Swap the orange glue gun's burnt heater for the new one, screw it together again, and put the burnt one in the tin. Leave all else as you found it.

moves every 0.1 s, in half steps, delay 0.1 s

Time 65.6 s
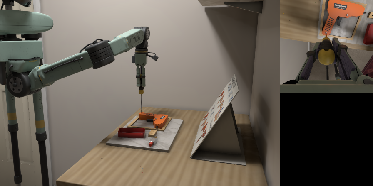C512 R502559599500600500497500400031e461518520

R502504500500378500500
R502504500500380500500e504514499
R502504500500378500500e500498498
R504504499500378500500
R502504502500378500500
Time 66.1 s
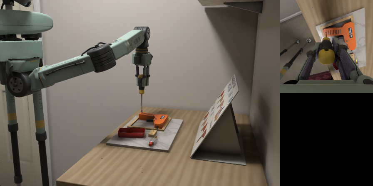C512 R503559598500600500586500450031e463522521

R502504502500378500500e500500502
R502504502500378500500e498494502
R502504502500380500500
R500504502500380500500
R500504502500378500500e498494500
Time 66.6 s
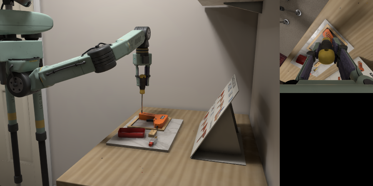C512 R503559599500600500585500552031e463523522

R498504502500376500500
R498504502500376500500
R498504502500378500500e502506502
R498504502500378500500e498490500
R498504502500380500500
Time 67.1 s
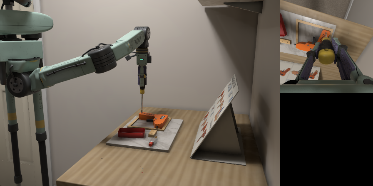C512 R503559599500600500493500600031e463523522

R498504500500380500500
R500502500500388500500
R500492500500428500500
R500484500500480500500
R500484500500542500500
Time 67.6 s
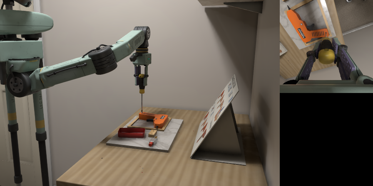C512 R502558599500600500420500561031e463524522

R500492500500592500500
R502498500500618500500
R502500500500622500500
R502498500500622500500
R502500500500622500500
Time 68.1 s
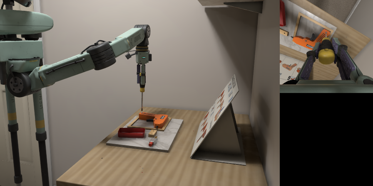C512 R503557599500600500493500600031e462520522

R502498500502620500500
R500500498502622500500e495488495
R499500496500622500500
R499500496500624502500
R500498498500622500500
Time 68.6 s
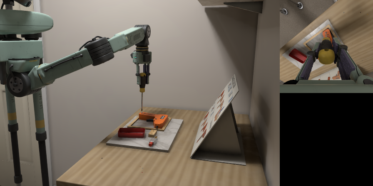C512 R503557599500600500579500562031e460516522

R500498498500620500500
R500498498500620500500e498496498
R500500498502622500500
R498500500500622500500e497498496
R498500498500624500500e500500500
